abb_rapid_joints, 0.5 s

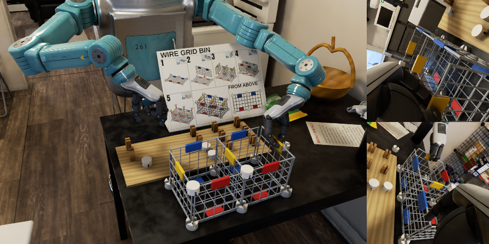R joints 87 39 -68 93 81 -66 -3, 578 -124 200, 0 -1 -100, 59 81 0, 34, tips 15 13 125, 15 81 125, 6 44 74. L joints 91 15 -72 15 118 -69 -110, 722 209 138, 40 -7 -92, 0 100 -7, 1, tips 16 -38 123, 21 -54 125, 5 -55 125. Torso joints 234. Camera 1319 -299 681, -79 29 -54, 34 94 0
T_ROB_R: MoveAbsJ [86.6,39.0,-68.5,93.3,80.9,-66.0,-3.5], vmax, fine, tool0;
T_ROB_R: g_MoveTo 33.8;
T_ROB_R: Set_thumb [15.0,13.2,124.7];
T_ROB_R: Set_index [15.2,80.5,125.5];
T_ROB_R: Set_middle [5.8,43.5,73.9];
T_ROB_L: MoveAbsJ [91.0,15.4,-71.7,14.9,117.9,-68.8,-109.7], vmax, fine, tool0;
T_ROB_L: g_MoveTo 1.2;
T_ROB_L: Set_thumb [16.4,-38.2,123.3];
T_ROB_L: Set_index [21.2,-54.2,125.2];
T_ROB_L: Set_middle [5.4,-54.6,124.8];
Set_torso [234.3];

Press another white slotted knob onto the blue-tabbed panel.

T_ROB_R: MoveAbsJ [86.6,39.0,-68.5,93.3,81.0,-66.0,-3.5], vmax, fine, tool0;
T_ROB_R: g_MoveTo 33.6;
T_ROB_R: Set_thumb [15.1,13.0,124.7];
T_ROB_R: Set_index [15.4,81.3,125.5];
T_ROB_R: Set_middle [5.8,43.4,73.5];
T_ROB_L: MoveAbsJ [88.2,25.1,-76.2,35.2,119.3,-60.5,-102.3], vmax, fine, tool0;
T_ROB_L: g_MoveTo 0.0;
T_ROB_L: Set_thumb [22.1,-74.9,101.6];
T_ROB_L: Set_index [18.9,-27.1,109.7];
T_ROB_L: Set_middle [5.0,-40.1,116.8];
